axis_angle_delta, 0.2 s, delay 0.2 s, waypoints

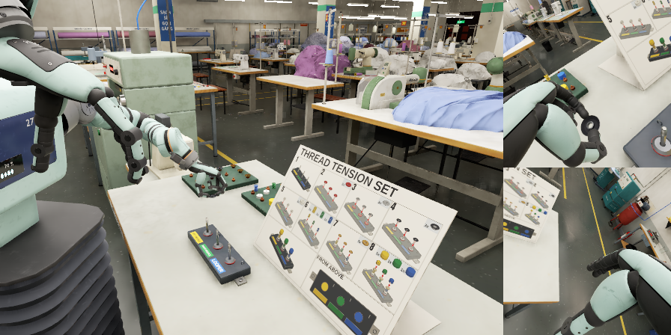R 467 -309 1225, 0 0 -100, 100 0 0, 81, tips 13 -10 103, 18 89 104, 3 90 105. L 416 278 895, 19 -34 -92, -88 -47 -1, 11, tips 15 -22 91, 15 -55 92, 5 -37 55. Base. Camera 664 -575 1336, -14 92 -37, 99 15 -1

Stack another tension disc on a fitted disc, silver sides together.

right position: 0.0 0.0 0.0; rotation: -0.37 0.91 -0.19 0.1
left position: 0.1 -3.7 -0.1; rotation: -0.44 -0.42 -0.79 4.7; gripper: 0.0; thumb: 0.0 -0.2 -0.1; index: 0.0 0.4 -0.2; middle: 0.0 0.0 0.0
base: 0.0 0.0 0.0
